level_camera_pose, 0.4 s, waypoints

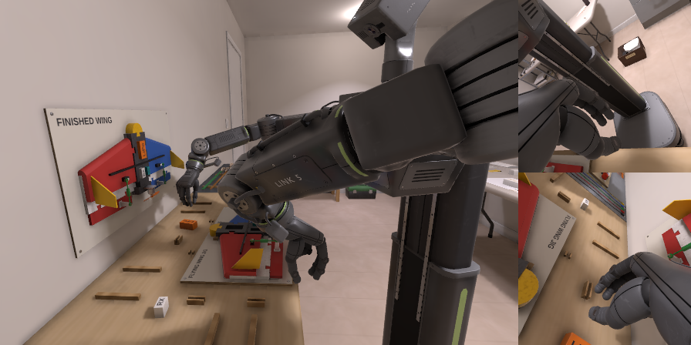R -251 302 860, 0 100 1, -37 1 -93, 17, tips 13 25 105, 20 54 106, 5 54 105, -8 34 55, -18 33 50. L 74 275 389, 0 100 1, -91 0 -41, 22, tips 13 -22 104, 20 -56 105, 6 -56 105, -8 -34 55, -18 -33 50. Base. Camera 426, -1 23 97, 100 3 0
R437575465500600501463501407017t500500500i500500500m500500500r500500500l500500500 L518569347500600501409500459022t500500500i500500500m500500500r500500500l500500500 B500500500

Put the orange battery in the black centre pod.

R437576466500600500463500407017t500501500l499500499 L518569349500600500409500459023i500500501m500500501 B499505508
